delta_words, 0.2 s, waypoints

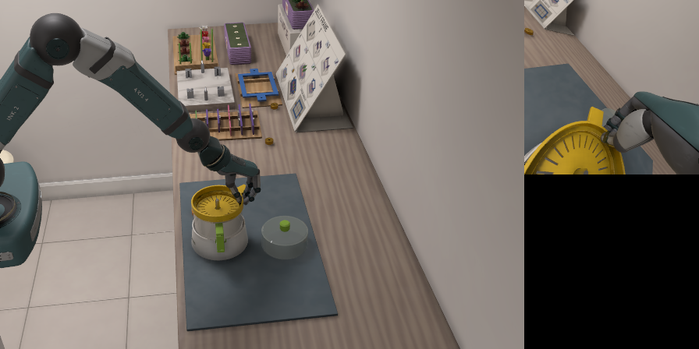R -57 981 1307, 0 100 0, 96 0 27, 0, tips 15 39 124, 19 52 125, 5 50 125. Base. Camera 1126, -1 57 82, 100 1 0

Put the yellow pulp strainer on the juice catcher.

R up 1 cw 1 open 2t500496500i500503500m500503500 B500500500
